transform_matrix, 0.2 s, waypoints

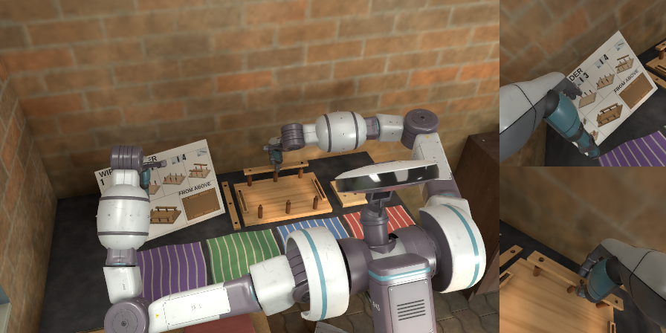R 774 99 111, 2 1 -100, 100 -2 2, 21, tips 21 37 153, 30 78 155, 6 79 154. L 593 613 247, 0 0 -100, -100 0 0, 119, tips 21 14 152, 30 -130 154, 6 -130 154. Base. Camera -582 509 1261, 76 -17 -63, -22 -97 -1
right matrix: 0.020 1.000 0.023 0.774 1.000 -0.021 0.011 0.099 0.012 0.023 -1.000 0.111; gripper: 0.021; thumb: 0.021 0.037 0.153; index: 0.030 0.078 0.155; middle: 0.006 0.079 0.154
left matrix: 0.000 -1.000 0.000 0.593 -1.000 0.000 0.000 0.613 0.000 0.000 -1.000 0.247; gripper: 0.119; thumb: 0.021 0.014 0.152; index: 0.030 -0.130 0.154; middle: 0.006 -0.130 0.154
base: 0.000 0.000 0.000

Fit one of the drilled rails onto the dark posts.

right matrix: 0.020 1.000 0.024 0.774 1.000 -0.020 0.012 0.101 0.012 0.023 -1.000 0.109; gripper: 0.007; thumb: 0.023 0.054 0.149; index: 0.029 0.068 0.151; middle: 0.006 0.075 0.152
